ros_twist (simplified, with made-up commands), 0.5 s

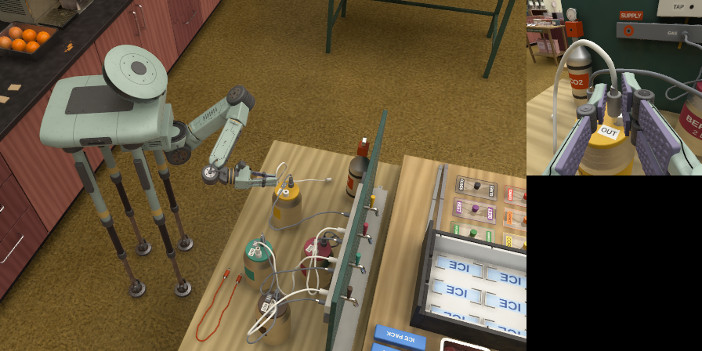R 635 -255 291, 99 -5 -13, -5 -100 0, 16. Base. Camera 603 -1601 1822, 0 67 -75, 100 -4 -4

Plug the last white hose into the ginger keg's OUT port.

twist: {linear: {x: 0.070, y: -0.018, z: -0.007}, angular: {x: 0.01, y: 0.00, z: -0.01}}
gripper: {position: 0.000}
cmd_vel: {linear: {x: 0.000, y: 0.000}, angular: {z: 0.000}}
